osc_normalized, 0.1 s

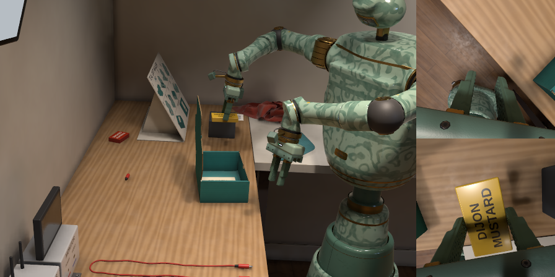R 327 -457 154, 16 -9 -98, -42 -91 2, 54. L 457 73 143, 25 4 -97, 9 -100 -1, 28. Base. Camera 1382 1293 874, -45 -81 -37, -88 48 4

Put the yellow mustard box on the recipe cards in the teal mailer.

[0.085, 0.159, -0.006, 0.000, 0.000, 0.000, 0.06, 0.000, 0.000, 0.000, 0.000, 0.000, 0.000, 0.49, 0.000, 0.000, 0.000]
